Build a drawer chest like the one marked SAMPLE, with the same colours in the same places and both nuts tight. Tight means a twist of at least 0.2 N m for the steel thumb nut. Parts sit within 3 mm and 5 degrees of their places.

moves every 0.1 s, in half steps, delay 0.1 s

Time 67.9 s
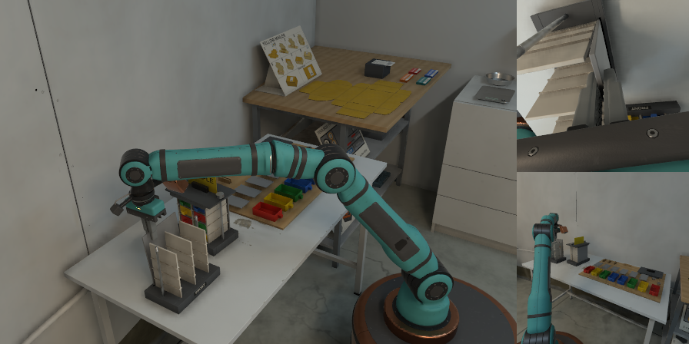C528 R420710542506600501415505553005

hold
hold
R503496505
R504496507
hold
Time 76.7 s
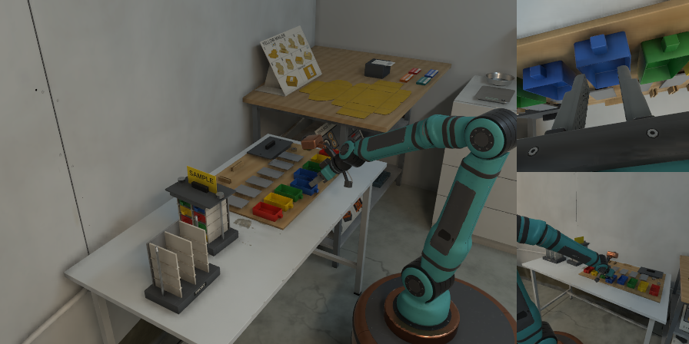C528 R550743675442573537446500416032

R529490474
R527500476
R521508482
R514510489
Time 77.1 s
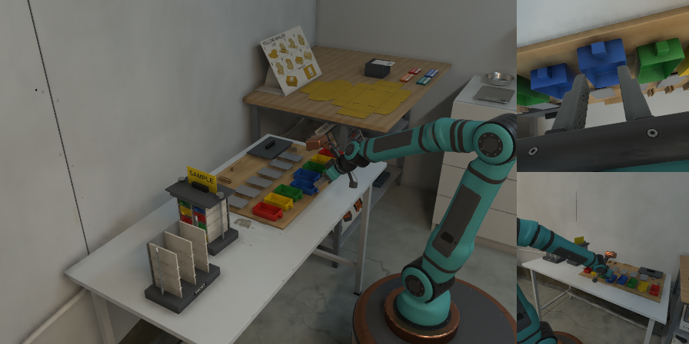C528 R555743671442573537446500416032

hold
hold
hold
R497512502
R494528506
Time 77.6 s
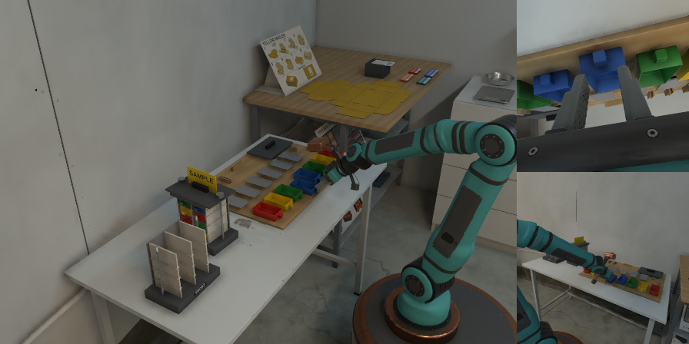C528 R555744671442573537446500416032

R491540508
R491540508
R493526504
hold
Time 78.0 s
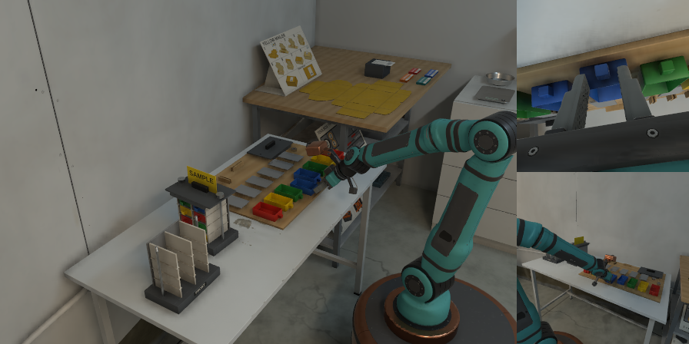C528 R554751672442573537446500416032

hold
R502498499500502500500
R502498499500502500468
hold
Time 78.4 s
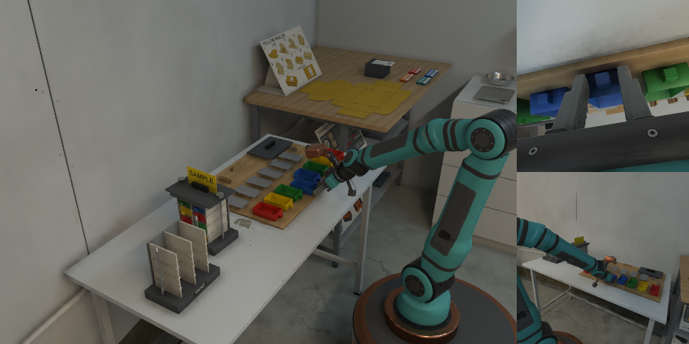C528 R553752672443573537446500416032

hold
hold
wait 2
R501482497
R498460494
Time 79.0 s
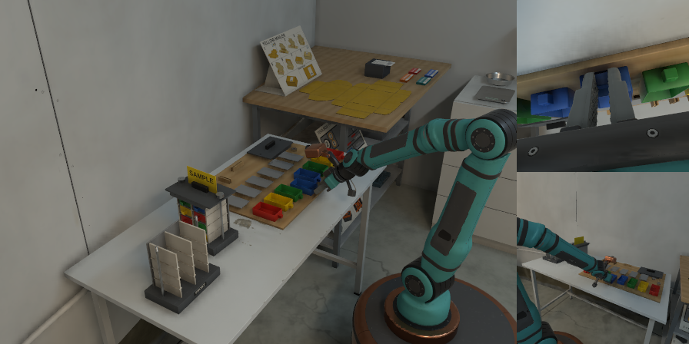C528 R553752672443573537445500416013

R491426479
R484404460
R471400433
R460414409500498500500
